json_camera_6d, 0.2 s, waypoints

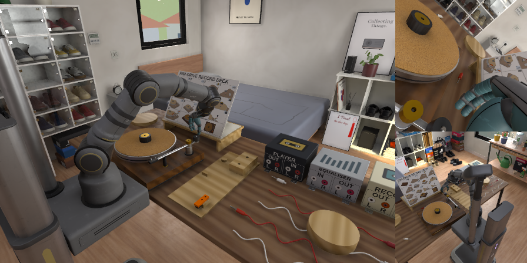R -10 -4 1092, 3 89 45, -55 -36 75, 40, tips 13 13 105, 17 65 105, 3 65 105. Base. Camera 1417, -2 -90 -44
{"arm": {"position": [-0.010, -0.004, 1.092], "rotation": [-0.833, 0.271, -0.482, -0.552, -0.361, 0.751], "gripper": 0.040, "thumb": [0.013, 0.013, 0.105], "index": [0.017, 0.065, 0.105], "middle": [0.003, 0.065, 0.105]}, "base": [0.000, 0.000, 0.000]}

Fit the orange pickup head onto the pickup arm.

{"arm": {"position": [-0.010, -0.011, 1.089], "rotation": [-0.833, 0.270, -0.483, -0.553, -0.361, 0.751], "gripper": 0.041, "thumb": [0.013, 0.013, 0.105], "index": [0.017, 0.066, 0.105], "middle": [0.004, 0.066, 0.105]}, "base": [0.000, 0.000, 0.000]}
